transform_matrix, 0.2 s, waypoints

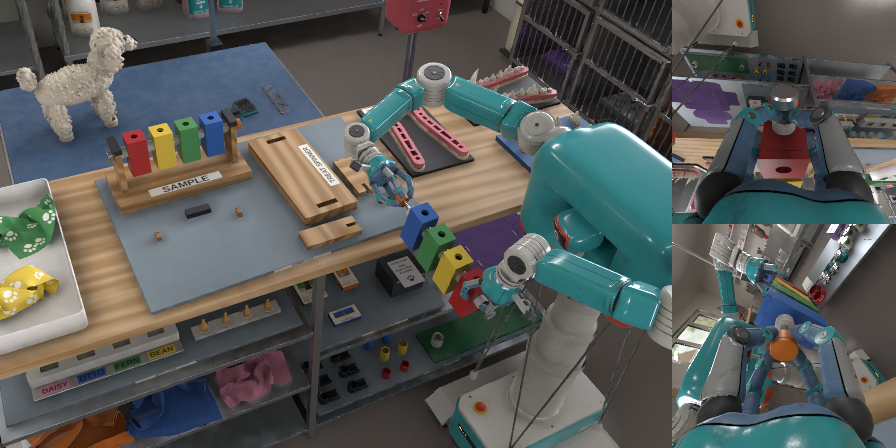R 449 -273 180, -7 98 -16, -27 -18 -95, 23, tips 0 -18 122, 18 0 123, 0 19 122, -19 0 123. L 425 52 134, 3 -29 -96, 65 73 -21, 36, tips 0 9 121, 10 0 122, 0 -40 123, -39 0 122. Base. Camera 1200 731 1256, -36 -63 -69, -89 45 6
right matrix: 0.960 -0.271 -0.073 0.449 0.025 -0.176 0.984 -0.273 -0.280 -0.946 -0.162 0.180; gripper: 0.023; thumb: 0.000 -0.018 0.122; index: 0.018 0.000 0.123; middle: 0.000 0.019 0.122; ring: -0.019 0.000 0.123
left matrix: -0.757 0.653 0.027 0.425 0.618 0.729 -0.294 0.052 -0.212 -0.206 -0.955 0.134; gripper: 0.036; thumb: 0.000 0.009 0.121; index: 0.010 0.000 0.122; middle: 0.000 -0.040 0.123; ring: -0.039 0.000 0.122
base: 0.000 0.000 0.000

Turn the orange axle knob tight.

right matrix: 0.721 -0.688 -0.075 0.448 -0.062 -0.172 0.983 -0.273 -0.690 -0.705 -0.167 0.179; gripper: 0.009; thumb: 0.000 -0.010 0.119; index: 0.004 0.000 0.116; middle: 0.000 0.006 0.117; ring: -0.005 0.000 0.117
left matrix: -0.763 0.646 0.027 0.425 0.609 0.732 -0.307 0.052 -0.218 -0.218 -0.951 0.135; gripper: 0.021; thumb: 0.002 -0.012 0.106; index: -0.027 0.008 0.088; middle: 0.008 0.003 0.100; ring: 0.004 0.004 0.098
